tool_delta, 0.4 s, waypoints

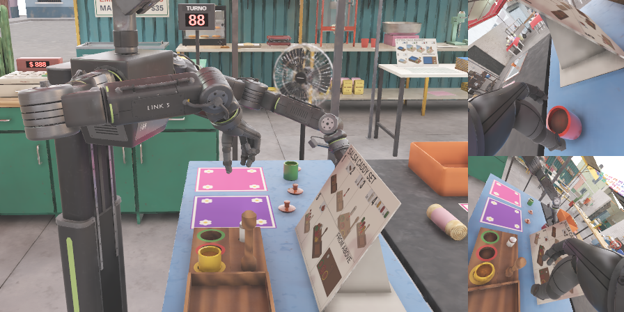R 8 350 1030, 0 100 0, 62 0 78, 44, tips 13 11 104, 20 67 105, 5 68 105, -8 34 56, -17 33 50. L 348 579 1488, 0 100 1, -52 -1 85, 72, tips 12 3 105, 20 -81 105, 5 -81 105, -8 -34 56, -18 -33 50. Base. Camera 670, 0 31 95, 100 0 0

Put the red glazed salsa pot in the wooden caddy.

R500500500500500500501t499500500m500500500r500500499l500500500 L501500543501500500500t500499500i500500500m500500500r500500500l500500500 B500500500
